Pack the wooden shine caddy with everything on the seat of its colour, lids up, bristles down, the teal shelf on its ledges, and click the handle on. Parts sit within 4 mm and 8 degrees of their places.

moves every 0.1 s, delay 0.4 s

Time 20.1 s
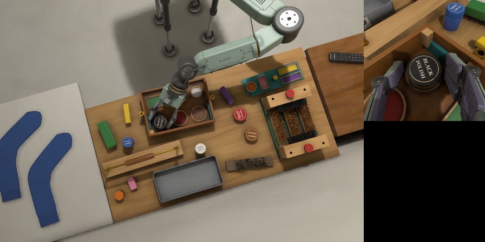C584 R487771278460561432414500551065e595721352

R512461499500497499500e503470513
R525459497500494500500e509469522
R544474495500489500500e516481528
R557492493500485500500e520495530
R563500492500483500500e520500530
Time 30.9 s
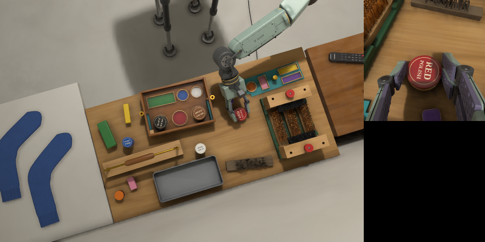C584 R566771286535562430411500455054e613715385

R437498496499511499500
R436501496499512500500
R438502497500512500500e476496462
R437502497500511500500e472495461
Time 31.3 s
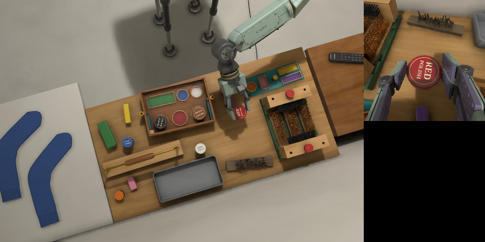C584 R556755286531562428408500461054e608706380

R438501497500511500500e472508459
R442501497500510501500e474520460
R456501497500508501500e480515471
R471500499500506500500
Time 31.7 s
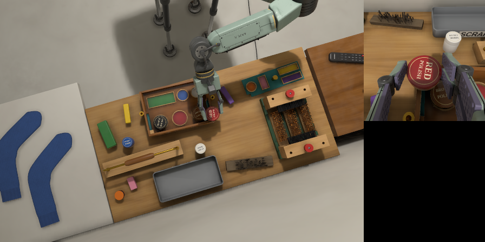C584 R529756284519562424403501476054e598705363

R485500500
hold
hold
hold
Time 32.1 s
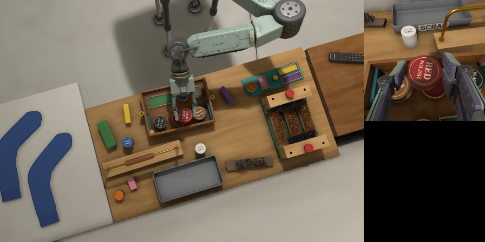C584 R507756282509562422401501489054e589710350

R500512499
R500525499
R500531499
R500527500
